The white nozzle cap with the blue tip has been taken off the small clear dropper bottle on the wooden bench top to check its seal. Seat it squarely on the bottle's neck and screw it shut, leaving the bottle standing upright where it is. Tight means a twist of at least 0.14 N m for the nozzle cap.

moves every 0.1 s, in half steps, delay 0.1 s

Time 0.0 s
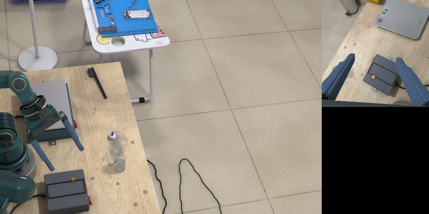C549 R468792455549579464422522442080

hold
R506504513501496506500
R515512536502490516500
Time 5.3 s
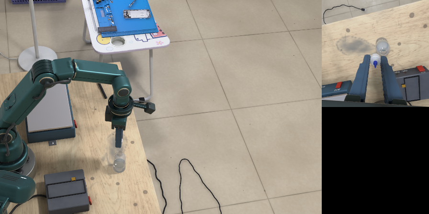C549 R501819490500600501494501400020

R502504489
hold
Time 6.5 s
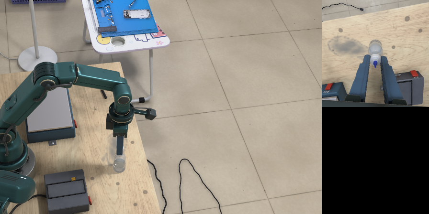C549 R501822487500600500498500400020

R500516500
R500514500
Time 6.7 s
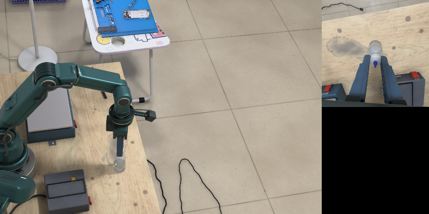C549 R501824487500600500498500400020

R500512500
R500508500
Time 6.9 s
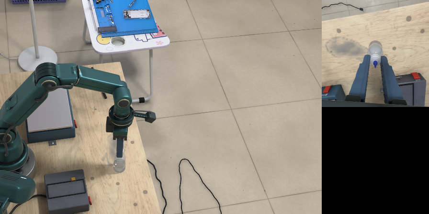C549 R501825487500600500498500400020

hold
hold
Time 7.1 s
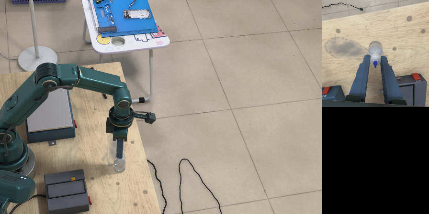C549 R501826487500600500498500400020

R500506500500512500500
R500508500500530500500
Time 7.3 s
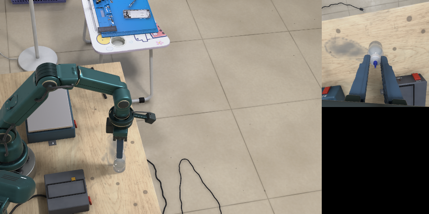C549 R501826487500600500498500400020

R500508500500568500500
R500508500500604500500
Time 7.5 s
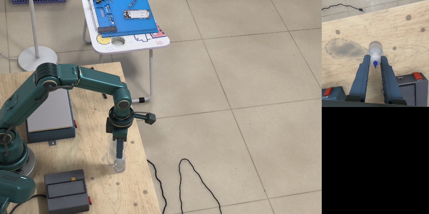C549 R501826487500600500492500400020

R500508500500630500500
R500510500502642501500
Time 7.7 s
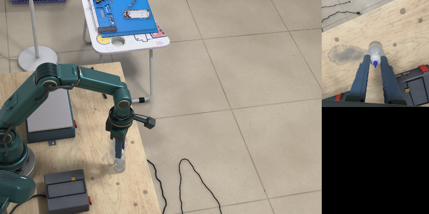C549 R501826487500600500468500405020

R500510500502644501500
R500510500500646500500
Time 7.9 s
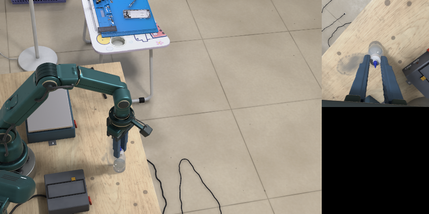C549 R502826487500600500434500425020

R500510500499646502500
R500508500499646502500
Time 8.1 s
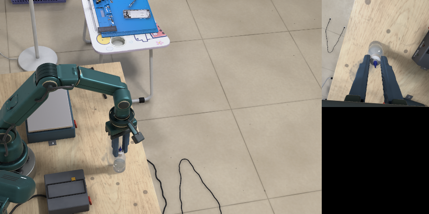C549 R502826487500600500409501458020

R500510500500646500500
R498510499500646500500
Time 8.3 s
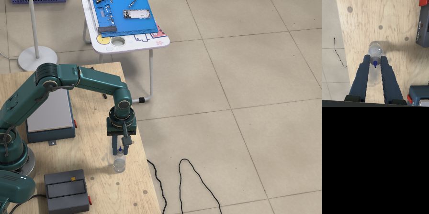C549 R502826487500600500400500499020

R498510499500646500500
R498510499502646501500
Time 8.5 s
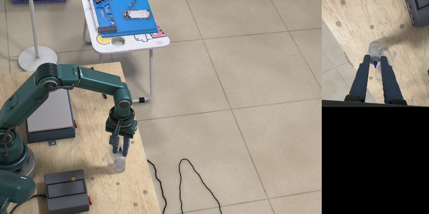C549 R502826487501600500408501539020

R498510499502646501500
R497510501502646501500
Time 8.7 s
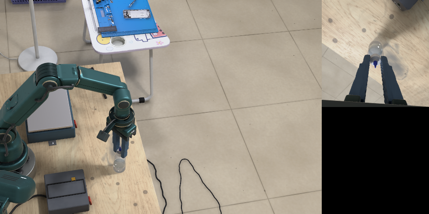C549 R502826487501600500432500573020

R499510502499646502500
R499510502501646503500
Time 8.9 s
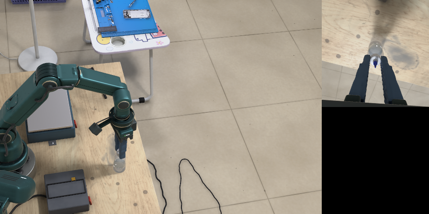C549 R502826487501600500467500594020

R499510502501646503500
R497510501502646501500
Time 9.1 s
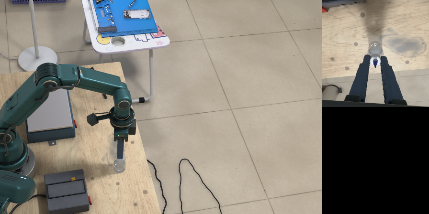C549 R502826487500600500508500600020

R497510501500646500500
R497510501500646500500
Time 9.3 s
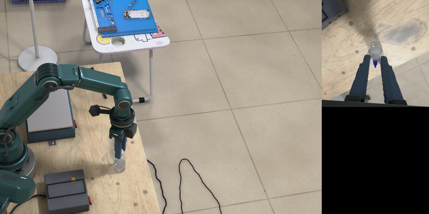C549 R502826487500600500548500588020

R499510502502646501500
R499510502502646501500
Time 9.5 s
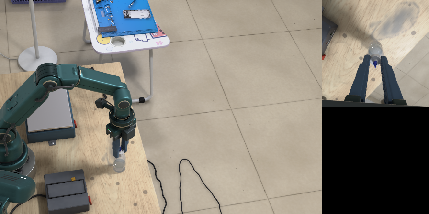C549 R502826487500600499579500561020

R499510502502646501500
R499510502500646500500
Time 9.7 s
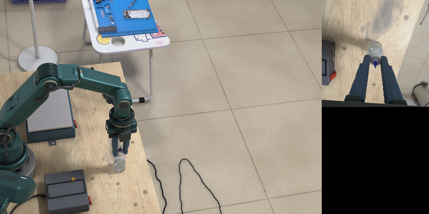C549 R502826487500600500597500524020

R499510502500646500500
R499508502500644500500
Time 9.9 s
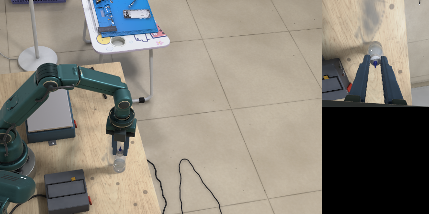C549 R502826487500600500598500482020

R500508500503634499500
R500506500503618499500
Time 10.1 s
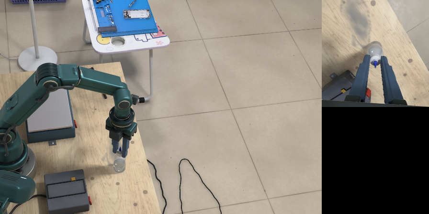C549 R502826487500600499583500444020

R500506500500580500500
R500506500500544500500
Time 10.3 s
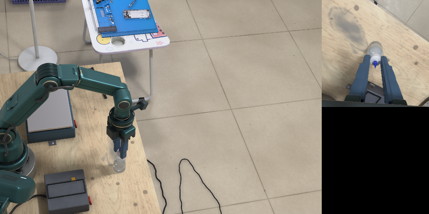C549 R502826487500600500558500419020

hold
hold
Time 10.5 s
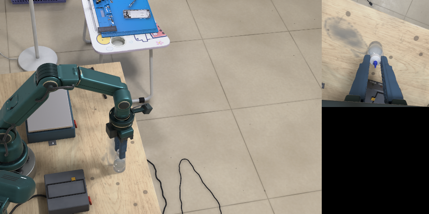C549 R502826487500600500544500410020

hold
R500500500500500500500
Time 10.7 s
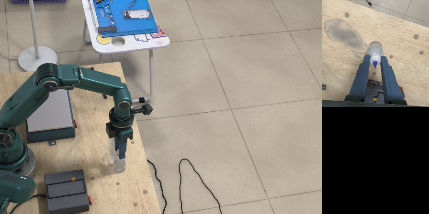C549 R502826487500600500542500409020

hold
hold
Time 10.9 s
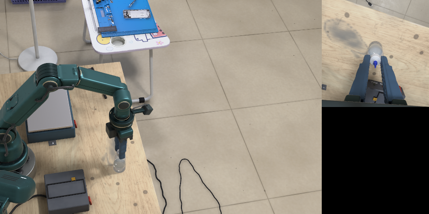C549 R502826487500600500542500409020

hold
R500500500500500500514
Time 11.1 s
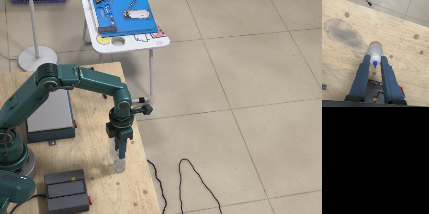C549 R502826487500600500542500409020

R500500500500500500511
hold
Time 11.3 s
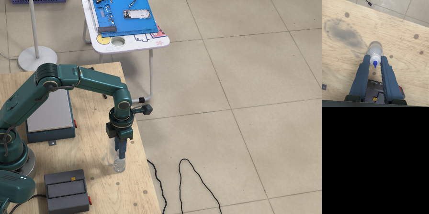C549 R502826487500600500542500409025

hold
R500500500500496500500
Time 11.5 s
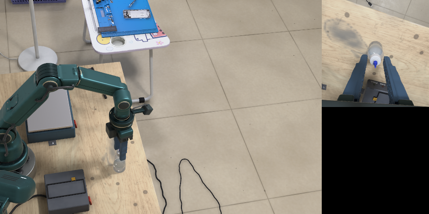C549 R501826487500600500542500409031

R500500500500462500500
R500502500500418500500
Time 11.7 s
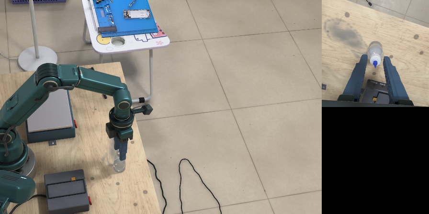C549 R501826487500600500543500410031

R500502500500380500500
R500500500500364500500
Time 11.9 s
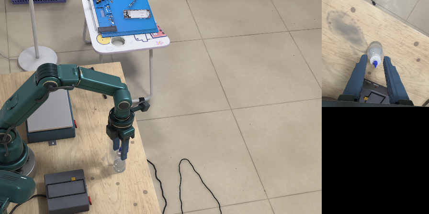C549 R502826487500600500564500423031

R499498502500358500500
R500498500500358500500
